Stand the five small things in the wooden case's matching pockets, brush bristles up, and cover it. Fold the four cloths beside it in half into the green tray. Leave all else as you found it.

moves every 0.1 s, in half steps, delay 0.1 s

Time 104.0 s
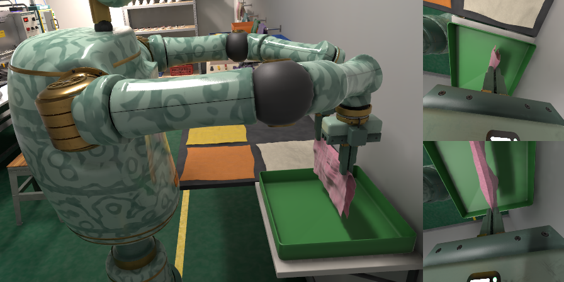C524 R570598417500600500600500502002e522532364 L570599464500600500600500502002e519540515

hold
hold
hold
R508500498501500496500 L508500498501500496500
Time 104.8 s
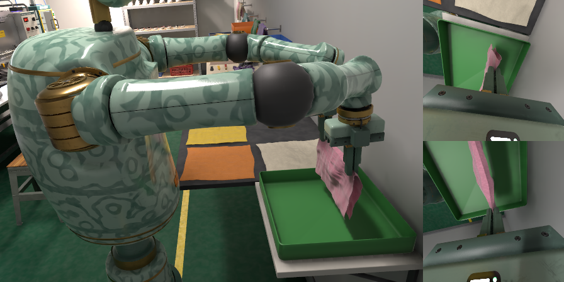C524 R576599417511599500599489502002e522534364 L576599465511599500599489502002e519542515

R559508497501500465500 L557508497501500465500
R560506499501500465500 L558506499501500465500
R558508499501500465500 L558508499501500465500
R549512499500500467500 L549512499500500467500
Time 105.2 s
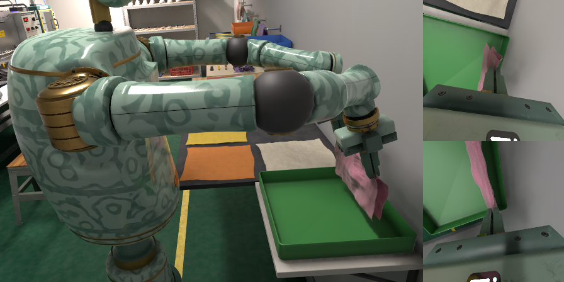C524 R589601417536593501593464502002e522537364 L588601465536593501593464502002e518545515

R539516500501500471500 L539516498499502471500
R525526500500500477500 L525526500500502477500
R510534499500500484500 L512532499500500484500
R500536500501500489500 L500536500499500488500
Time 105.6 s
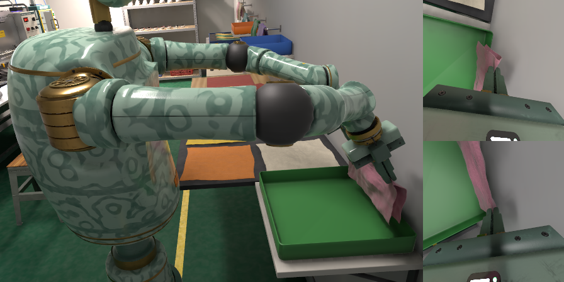C524 R597606417553585501585447502002e522542364 L596606465553585501585447501002e518550515

R494536500502500491500 L492536500500500492500
R484536500 L485536500
R477534500499500498500 L479534499499500498500
R477532498 L475534500
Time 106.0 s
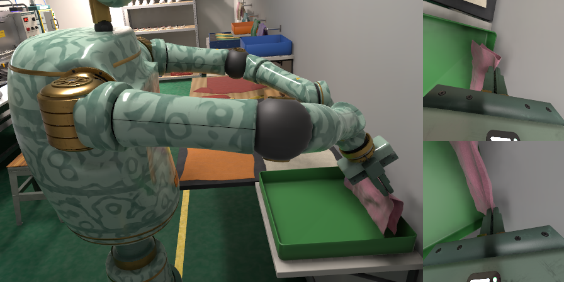C524 R595614417557582501582443501002e521546362 L594615464557582501582443501002e516555517

R477530500 L478530502e498506507
R482522501 L484522500e499504502
R489512499 L489512499
R494506500 L494506500
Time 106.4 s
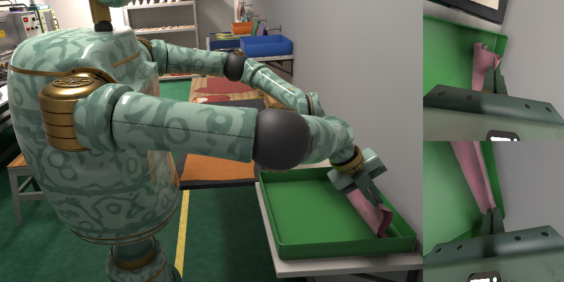C524 R591620417557582501582443501002e521549361 L590621464557582501582443501002e516557518

hold
hold
hold
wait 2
R496502499 L494502500
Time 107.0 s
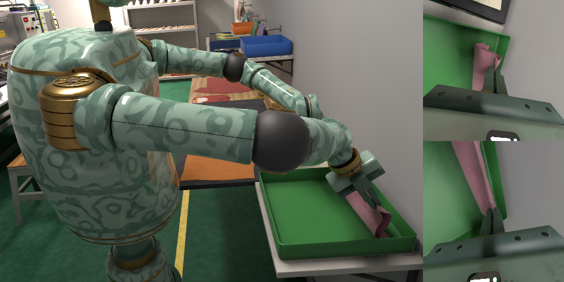C524 R590621417557582501582443501002e521549361 L590621464557582501582443501002e516557518

R489508499 L487508499
R479516499 L480516501
R473522499 L473522501
R469526500 L469526500
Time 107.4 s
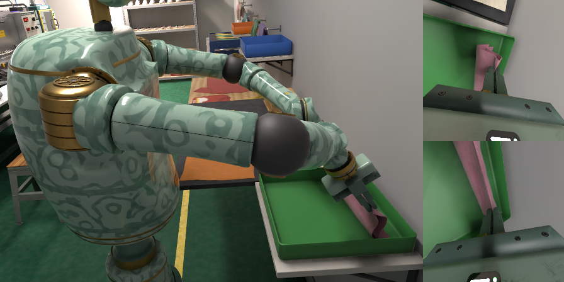C524 R587624417557582501582443501002e520551360 L586624464557582501582443501002e515559520

R467526500 L467528499
R467526500 L467528500
R467528499 L467528500
R467528499 L467526500
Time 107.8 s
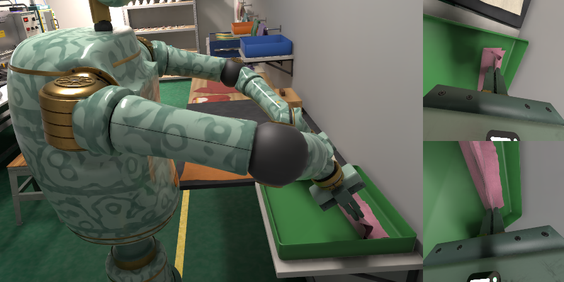C524 R579631417557582501582443501002e519554358 L579631464557582501582443501002e513562522

R467526499 L467526499
R467524499 L465526499
R465524501 L465524501
R465522501 L465522501
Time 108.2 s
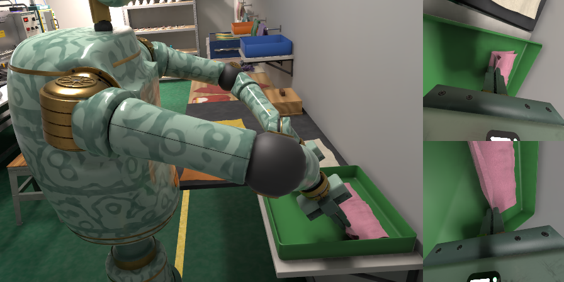C524 R572637417557582501582443501002e518557356 L571637464557582501582443501002e511566524

R467518499e500500500 L467518500
R475514498e503492503 L475514500
R484508500e506488509 L485508500
R492504500e504490507 L492504500
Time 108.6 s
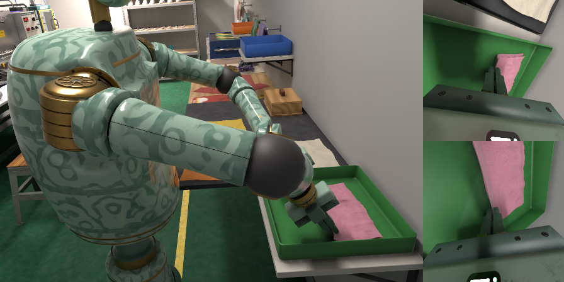C524 R567640417557582501582443501002e519556357 L566640464557582501582443501002e509569525

hold
hold
hold
R500496500500500500516 L500498500500500500516
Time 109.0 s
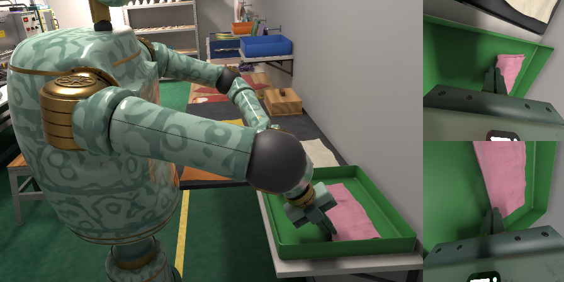C524 R566640417557582501582443501002e519555357 L565640464557582501582443501002e509569525

L500496500
R498498499
hold
hold
hold
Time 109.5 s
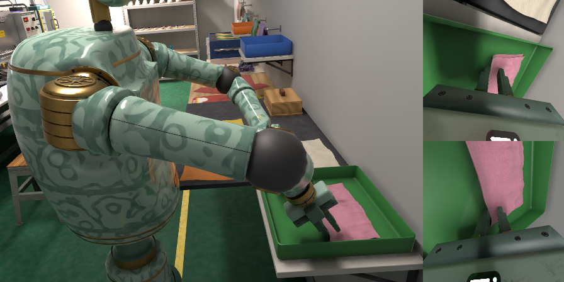C524 R566639417557582501582443501018e519555357 L565640464557582501582443501018e509569525

hold
R496498499 L496496501
R494492500 L494492500501500502500
R490484501499500504500 L490484501501500504500
R485478500500500506503 L488478501500500506503
R490476501499500511500 L490476501499500511500
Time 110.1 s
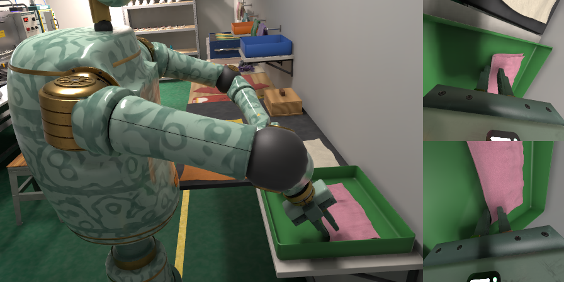C524 R565637416555583501583445501019e519552356 L564638464555583501583445501019e510567527

R496476501500500516506 L496476499500498516506e512470499
R504476501500500523500 L506474498502500522500
R512474499499500527507 L512474499501500527507
R516474500500500531500 L515474500500500531500
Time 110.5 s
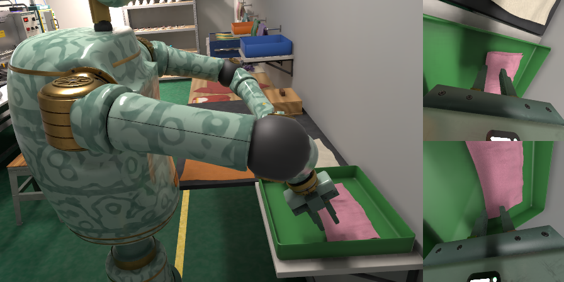C524 R565632416543590501590457502034e520547356 L564632464543590501590457501034e513560525

R516472500500500531507 L515474502500500531507
R515472500500500531500 L516470500500500531500
R515472500500500531506 L516472500500500531506
R515472500500500531500 L514472498500500531500
